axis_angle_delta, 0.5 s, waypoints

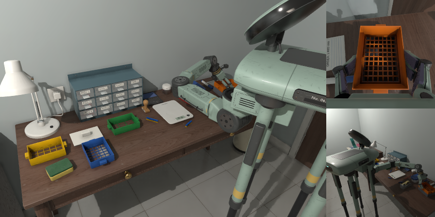R 481 -615 64, -36 -52 -77, -83 56 1, 105. Base. Camera 22 849 770, 47 -71 -53, -82 -57 3

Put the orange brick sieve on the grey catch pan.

position: 0.0 0.0 -0.4; rotation: 0.85 -0.53 -0.02 0.3; gripper: 12.0
base: 0.0 0.0 0.0
